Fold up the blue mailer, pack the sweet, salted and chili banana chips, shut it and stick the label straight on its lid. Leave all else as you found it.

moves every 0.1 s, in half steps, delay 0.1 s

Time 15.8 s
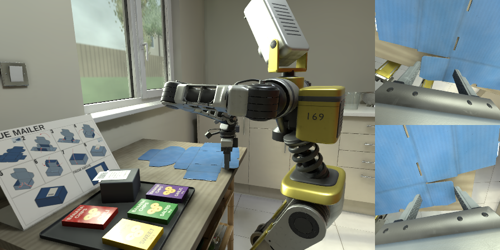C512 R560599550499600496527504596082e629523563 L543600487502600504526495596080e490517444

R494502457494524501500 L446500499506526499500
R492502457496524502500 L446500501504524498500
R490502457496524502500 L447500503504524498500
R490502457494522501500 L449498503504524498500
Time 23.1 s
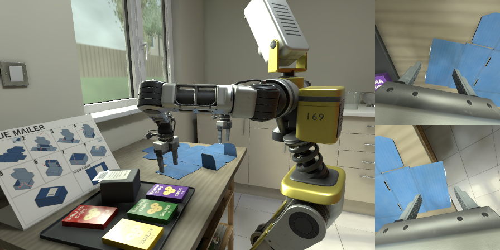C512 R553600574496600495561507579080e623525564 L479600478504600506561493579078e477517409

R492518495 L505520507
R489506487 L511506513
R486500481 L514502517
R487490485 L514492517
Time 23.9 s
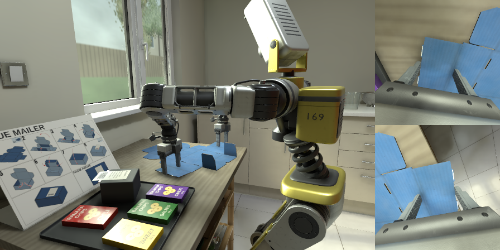C512 R551600571498600498561502579082e620524564 L482600482501600502561498579080e478516415

R482474478517500486500 L518472522483500512500
R480480474520498484500 L520478524480502516500
R480484474520498484500 L520484526478502516500
R480490474520498484500e444484493 L520488526480502516500e529486571
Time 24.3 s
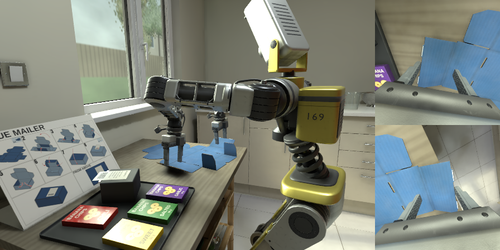C512 R549594569509599512561485578082e613521564 L483594484491599488560515579080e481512424

R480494476519498486500 L520494524483500514500e530490563
R482496478513498489500 L518496522487500511500
R487494485507500495500 L514494517494502503500
R500478502489500509500 L500476500511502491500
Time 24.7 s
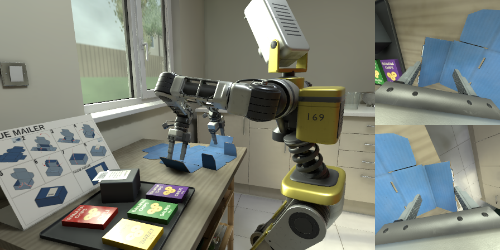C512 R546591565522594528557465574081e601518561 L487591488478594472556535575079e488509439

R508458521472498521500 L483458486526500478500
R479458532467500525500 L463460510533500475500
R438476534470500523500 L451478549533500475500
R414494536470500523500 L443494571530500477500
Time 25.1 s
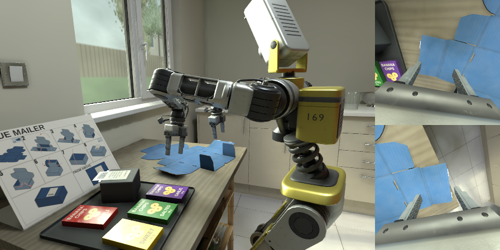C512 R543584569508599511561486578080e608518563 L482584490491599489560514579078e482509427

R414500532472500521500 L446498575528500479500
R422518516480500516500 L463518573522500484500
R429544503489500509500 L477544566513500491500
R444564493498500502500 L495564556502500498500
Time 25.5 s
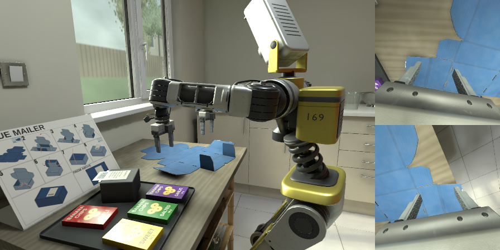C512 R525586574495600493561509579080e595523560 L472586505506600507560491579078e484518434

R461568484504500498500 L506566543496500504500
R479546488506500499500 L507546527495500506500
R492518495 L503520510
R498502498
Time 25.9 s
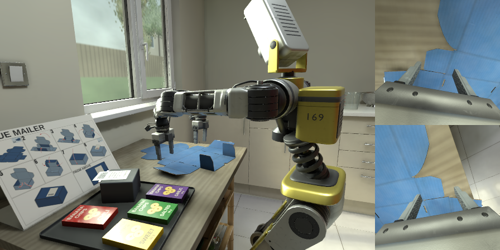C512 R518597572496600494561508579080e588528557 L472597513505600505560493579078e489524442

L502500500
R500502500
hold
R500504498 L500504500
